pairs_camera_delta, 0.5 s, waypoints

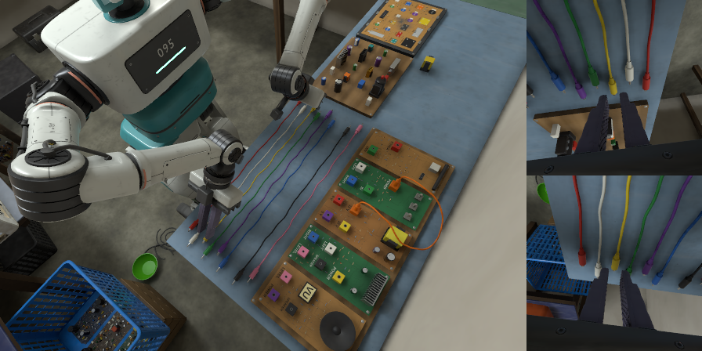R -151 144 734, -27 79 55, 79 50 -34, 18. L 163 -239 894, 43 -5 90, -79 -50 35, 18. Base. Camera 745, -10 -45 -89

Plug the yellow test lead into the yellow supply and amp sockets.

R: position x=+2 y=+13 z=+24 rotation rx=+0.1 ry=+0.1 rz=+0.0 | L: position x=+3 y=+11 z=+25 rotation rx=+0.1 ry=-0.4 rz=+0.2 | base forward=+0 left=+0 turn_left=+0.0
